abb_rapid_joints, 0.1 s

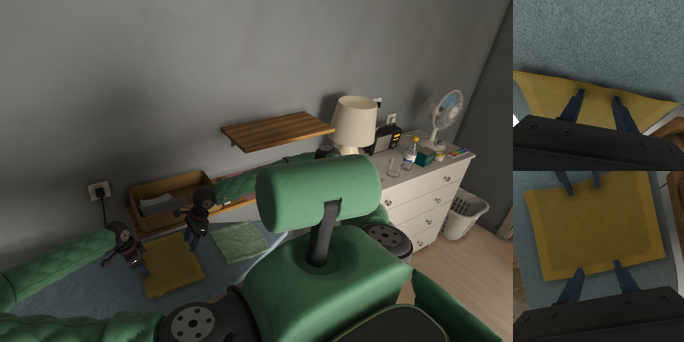R joints 87 31 -100 112 -95 60 -9, 669 62 42, 0 34 -94, 100 0 0, 53. L joints 83 60 -101 116 90 -61 -36, 671 243 2, 0 -31 -95, 100 1 0, 50. Torso joints 723. Base. Camera -256 344 975, 72 -45 -53, -50 -86 4
T_ROB_R: MoveAbsJ [86.6,31.1,-100.5,111.8,-94.5,60.0,-9.5], vmax, fine, tool0;
T_ROB_R: g_MoveTo 52.7;
T_ROB_L: MoveAbsJ [82.9,60.1,-100.6,115.9,89.5,-61.5,-36.1], vmax, fine, tool0;
T_ROB_L: g_MoveTo 49.7;
Set_torso [723.5];
Set_base [0.0,0.0,0.0];

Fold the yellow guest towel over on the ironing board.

T_ROB_L: MoveAbsJ [82.8,60.4,-100.6,115.7,89.6,-61.5,-36.6], vmax, fine, tool0;
